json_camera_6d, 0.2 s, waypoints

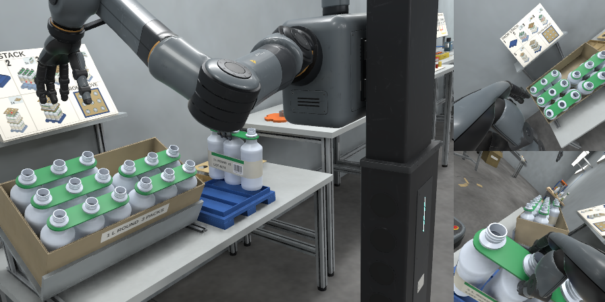R 25 -63 1630, 0 96 27, -68 20 -70, 38, tips 17 18 123, 26 74 125, 6 70 124, -15 76 120. L -325 -113 871, 9 96 28, 75 12 -65, 96, tips 17 13 122, 29 -106 123, 6 -107 125, -18 -107 121. Base. Camera 669, -9 -96 -28
{"right": {"position": [0.025, -0.063, 1.630], "rotation": [0.729, 0.186, -0.659, -0.685, 0.198, -0.701], "gripper": 0.038, "thumb": [0.017, 0.018, 0.123], "index": [0.026, 0.074, 0.125], "middle": [0.006, 0.070, 0.124], "ring": [-0.015, 0.076, 0.120]}, "left": {"position": [-0.325, -0.113, 0.871], "rotation": [0.660, -0.265, 0.703, 0.746, 0.122, -0.655], "gripper": 0.096, "thumb": [0.017, 0.013, 0.122], "index": [0.029, -0.106, 0.123], "middle": [0.006, -0.107, 0.125], "ring": [-0.018, -0.107, 0.121]}, "base": [0.000, 0.000, 0.000]}

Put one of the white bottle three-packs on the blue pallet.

{"right": {"position": [0.030, -0.045, 1.632], "rotation": [0.730, 0.183, -0.659, -0.683, 0.196, -0.703], "gripper": 0.024, "thumb": [0.018, 0.031, 0.121], "index": [0.025, 0.064, 0.122], "middle": [0.006, 0.068, 0.123], "ring": [-0.015, 0.075, 0.121]}, "left": {"position": [-0.325, -0.113, 0.871], "rotation": [0.660, -0.266, 0.703, 0.746, 0.122, -0.655], "gripper": 0.096, "thumb": [0.017, 0.013, 0.122], "index": [0.029, -0.106, 0.123], "middle": [0.006, -0.107, 0.125], "ring": [-0.018, -0.107, 0.121]}, "base": [0.000, 0.000, -0.001]}
